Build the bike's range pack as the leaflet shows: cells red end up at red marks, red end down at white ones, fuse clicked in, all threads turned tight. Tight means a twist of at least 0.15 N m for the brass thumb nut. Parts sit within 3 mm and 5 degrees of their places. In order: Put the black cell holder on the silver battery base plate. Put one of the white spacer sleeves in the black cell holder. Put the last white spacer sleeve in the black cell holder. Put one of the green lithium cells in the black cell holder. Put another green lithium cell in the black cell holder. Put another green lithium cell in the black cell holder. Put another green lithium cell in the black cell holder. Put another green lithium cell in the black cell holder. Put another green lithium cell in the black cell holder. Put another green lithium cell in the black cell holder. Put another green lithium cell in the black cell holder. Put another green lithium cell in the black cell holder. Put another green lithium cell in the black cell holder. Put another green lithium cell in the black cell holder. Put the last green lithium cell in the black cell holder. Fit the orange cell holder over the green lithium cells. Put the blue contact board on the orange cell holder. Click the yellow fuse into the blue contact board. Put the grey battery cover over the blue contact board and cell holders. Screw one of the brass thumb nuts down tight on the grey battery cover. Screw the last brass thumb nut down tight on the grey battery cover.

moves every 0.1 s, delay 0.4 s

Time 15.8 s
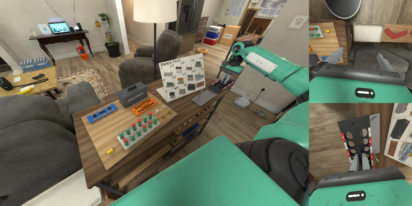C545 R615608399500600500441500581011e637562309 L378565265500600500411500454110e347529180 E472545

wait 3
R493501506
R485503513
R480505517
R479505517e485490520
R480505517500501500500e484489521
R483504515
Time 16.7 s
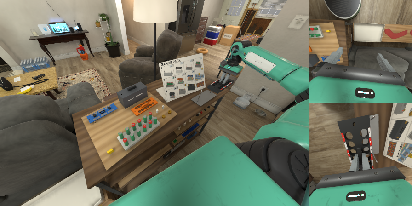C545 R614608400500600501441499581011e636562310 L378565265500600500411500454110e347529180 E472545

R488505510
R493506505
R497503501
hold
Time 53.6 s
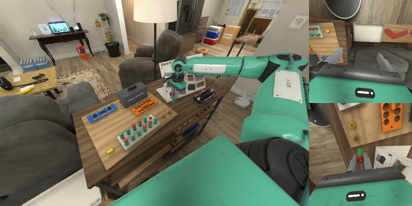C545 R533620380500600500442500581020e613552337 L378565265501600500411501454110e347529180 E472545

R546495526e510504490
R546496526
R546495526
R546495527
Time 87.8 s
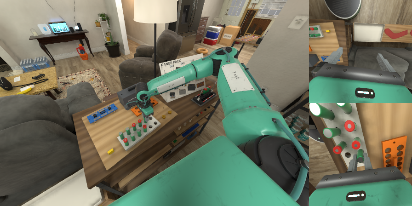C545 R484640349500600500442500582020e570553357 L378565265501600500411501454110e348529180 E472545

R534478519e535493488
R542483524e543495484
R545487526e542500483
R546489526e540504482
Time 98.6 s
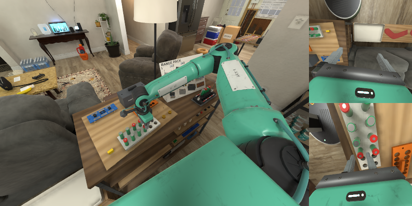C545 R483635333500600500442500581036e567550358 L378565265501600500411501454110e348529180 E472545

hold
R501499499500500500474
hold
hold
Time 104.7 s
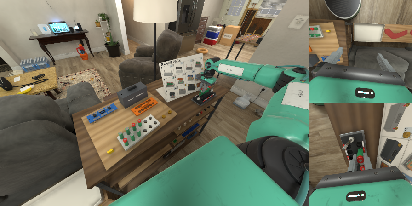C545 R591634410500600500442500582020e625559326 L378565265500600500411500454110e347529180 E472545

R500504499
R500504499
R499504499
R499502499
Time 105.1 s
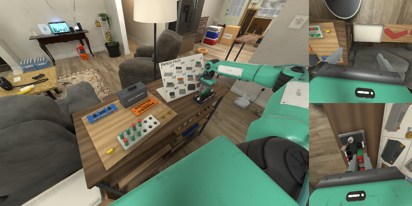C545 R591637410499600500442500582020e625559326 L378565265500600500411500454110e347529180 E472545

hold
hold
R500500499500500500510
hold
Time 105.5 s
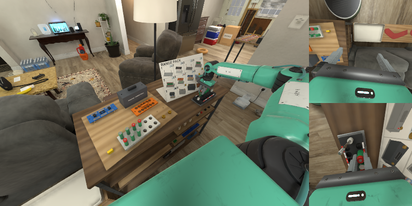C545 R590640410499600500442500582020e624559327 L378565265500600500411500454110e347529180 E472545

hold
hold
R500495498
R500483498
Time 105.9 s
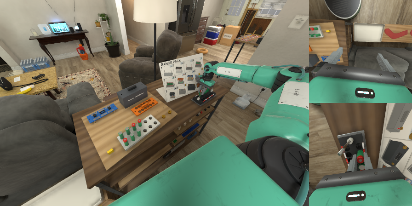C545 R590640410500600500442500582021e624559327 L378565265500600500411500454110e347529180 E472545

R499470499
R497459497
R493453493
R484453486
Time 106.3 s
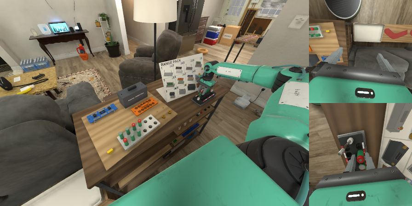C545 R591640410500600500442500582030e624559327 L378565265500600500411500454110e347529180 E472545

R474461480
R465476473
R458491468500500500503
R456500466e498497502
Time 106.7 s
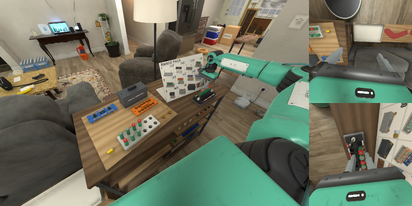C545 R589624409499600500442500582030e626557324 L378565265500600500411500454110e347529180 E472545

R455503465e496494504
R455504465499500500500
R455505465
R456505466
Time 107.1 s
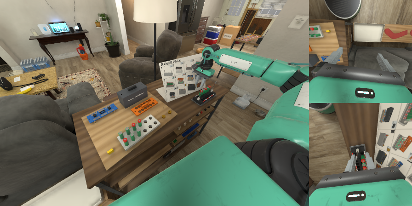C545 R572613396500600501442499582033e628557322 L378565265500600500411500454110e347529180 E472545

R456504466
R456504466
R455504466e478489520
R455504466
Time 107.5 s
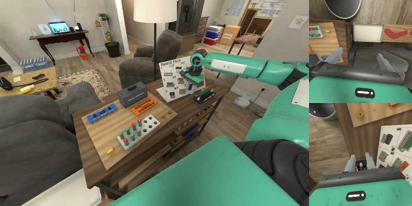C545 R552615382500600500442500582033e626555325 L378565265500600500411500454110e347529180 E472545

R456504466
R457505466
R457504466e464489524
R456504466e458489525
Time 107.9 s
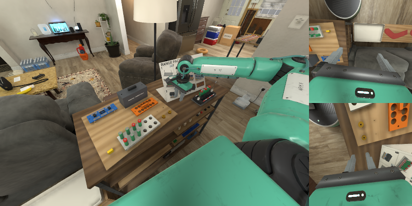C545 R532616368500600500442500582033e619552332 L378564265500600500411500454110e347529180 E472545

R457504467e454491524
R457504467e452492522
R457504466500500500500e450494521
R457504466e446495519
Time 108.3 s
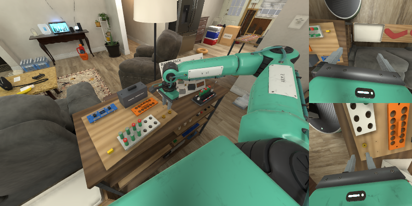C545 R513619353500600500442500582033e606547342 L378564265500600500411500454110e347529180 E472545

R457505467e443495515
R459510469
R465514473500500501503
R478517483
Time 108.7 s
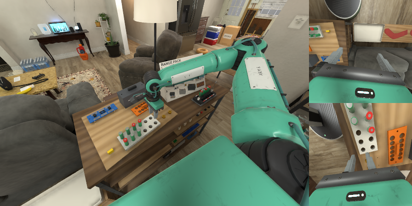C545 R493621339501600500442500582033e585544352 L378565265500600500411500454110e348529180 E472545

R491517491
R499510497
hold
hold
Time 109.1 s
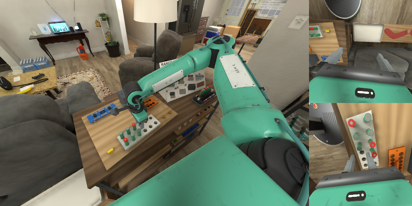C545 R477626327500600501442500582036e561543357 L378565265501600500411501454110e348529180 E472545

hold
hold
hold
hold
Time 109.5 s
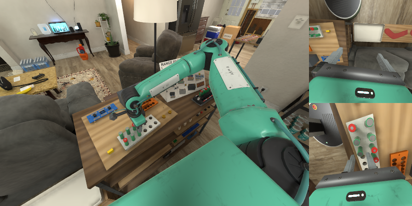C545 R475630326500600500442500582036e557546358 L378564265500600500411501454110e348529180 E472545

hold
hold
R502500500
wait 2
R501507499
R501514499
R501517499
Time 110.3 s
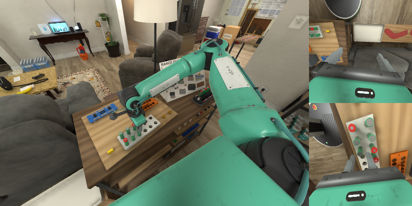C545 R475630326500600501442499582036e557546358 L378564265501600500411501454110e348529180 E472545

R501516500
R501514500e496506501
R501512499
R502507499
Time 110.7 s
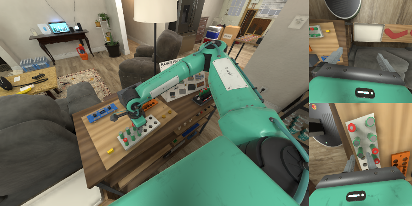C545 R475633326500600500442500582036e556548359 L378564265501600500411501454110e348529180 E472545

R501502499
hold
R501499499500500500474
hold
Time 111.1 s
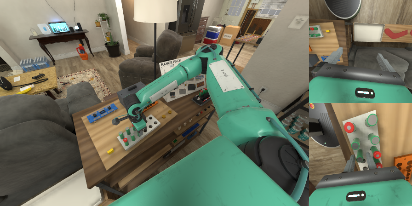C545 R475640326500600500442500582036e555551359 L378565265501600500411501454110e348529180 E472545

hold
hold
hold
hold
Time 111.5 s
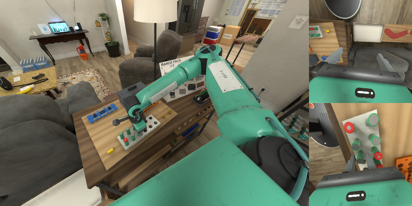C545 R475640326500600500442500582022e555552359 L378565265501600500411501454110e348529180 E472545

R501487500
R501474500
R504468501
R509468505
R521471514e530485494
R532477523e545490492
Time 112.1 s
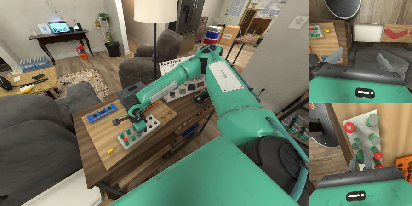C545 R475638326500600500442500582020e555551359 L378565265501600500411501454110e348529180 E472545

R540483529e553497489
R543487531e554500486
R543489531e551501483
R543489531e549504481
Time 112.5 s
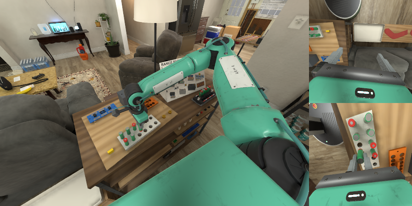C545 R478626328500600501442499582020e564544357 L378565265501600500411501454110e348529180 E472545

R543489531e547505479
R543489531
R543490531
R543489531
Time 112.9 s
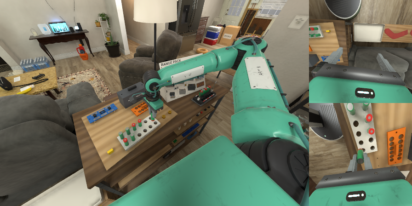C545 R497619342499600500442500582020e587543351 L378565265501600500411501454110e348529180 E472545

R543489531
R543489531e525506480
R543489532e522504481
R542489531501500500500
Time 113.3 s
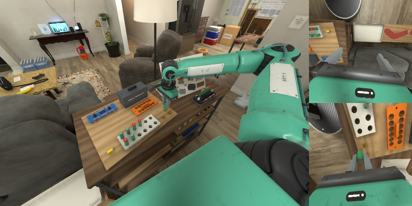C545 R516614356500600500442500582020e607546341 L378564265501600500411501454110e348529180 E472545

R542489531
R542489531
R543489532
R542489532
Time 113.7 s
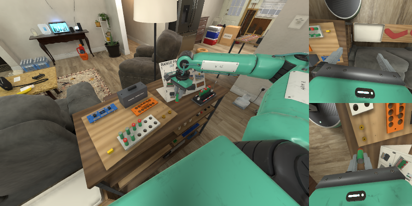C545 R535610370500600500442500582020e620550331 L378564265500600500411501454110e347529180 E472545

R542489531
R542489531e502497497
R542494531
R540501530
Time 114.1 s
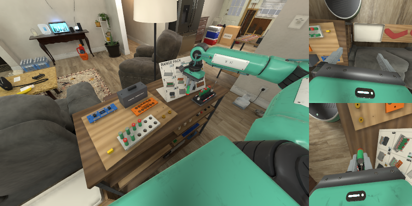C545 R554606383499600500442499582020e626554324 L378564265500600500411501454110e347529180 E472545

R533519524
R525534518
R515544511
R508545506
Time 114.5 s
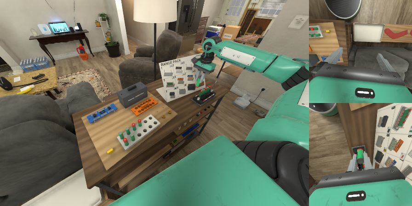C545 R573602397499600500442500582020e628554322 L378565265500600500411501454110e347529180 E472545

R502539501
R500530499
R499524499
R499519499
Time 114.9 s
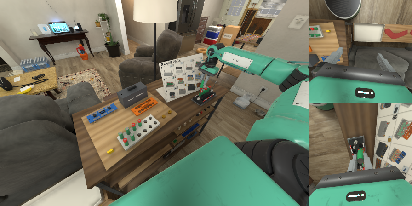C545 R585616406500600500442500582020e627556323 L378565265500600500411500454110e347529180 E472545

R499511499
hold
hold
hold
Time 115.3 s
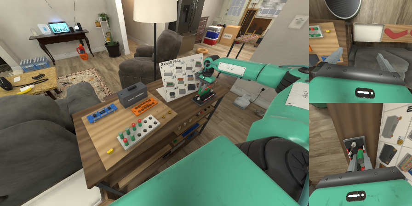C545 R586631406500600500442500582020e626559324 L378564265500600500411500454110e347529180 E472545

hold
hold
R499498498e498495501
Re499496501
R499497498
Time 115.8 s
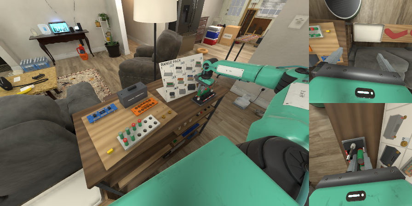C545 R585634406500600500442500582020e626559325 L378565265500600500411500454110e347529180 E472545

hold
hold
R500499499
R500500499
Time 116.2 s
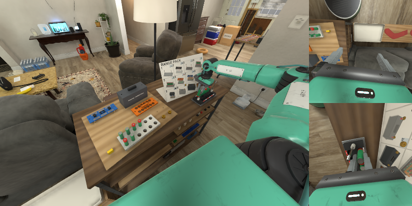C545 R585634406500600501442500582020e626558325 L378565265500600500411500454110e347529180 E472545

R500502499
R500504499
R500504499
R500504499
R499505499
R500505499
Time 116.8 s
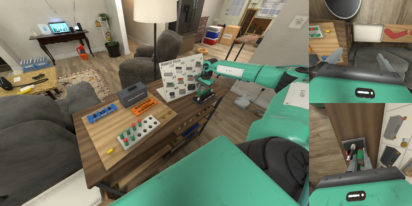C545 R585635406500600500442500582020e626559325 L378565265500600500411500454110e347529180 E472545

R500504499
R500504499
R500504499
R500504499
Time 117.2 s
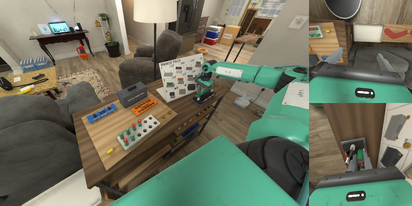C545 R585637406500600500442500582020e625559325 L378565265500600500411500454110e347529180 E472545

hold
hold
R500500499500500500510
hold
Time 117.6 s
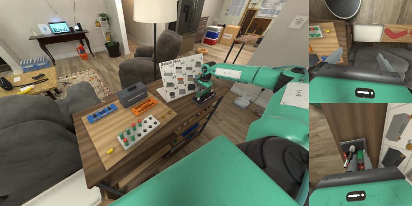C545 R585640406500600500442500582020e625559326 L378565265500600500411500454110e347529180 E472545

hold
hold
R500497498
R500486498
